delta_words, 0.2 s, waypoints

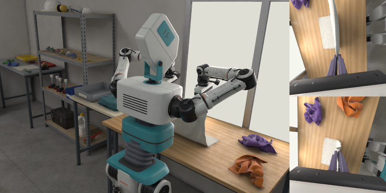R 380 571 1497, 14 98 15, -67 21 -71, 6. L 199 571 1672, 14 98 16, -67 21 -71, 6. Base. Camera 852, 1 32 95, 100 -3 0

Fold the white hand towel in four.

R left 7 down 8 near 8 tipnear 1 open 1 L left 7 down 8 near 7 tipnear 1 open 2 B500500500
